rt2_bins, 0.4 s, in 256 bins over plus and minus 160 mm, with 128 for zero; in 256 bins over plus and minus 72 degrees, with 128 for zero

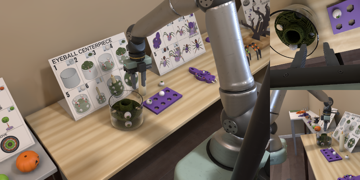R 474 52 169, -12 7 -99, -21 -98 -5, 35. Base. Camera -197 608 788, 63 -50 -60, -64 -76 -4

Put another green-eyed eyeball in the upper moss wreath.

0 139 80 71 123 119 161 174 128 128 128
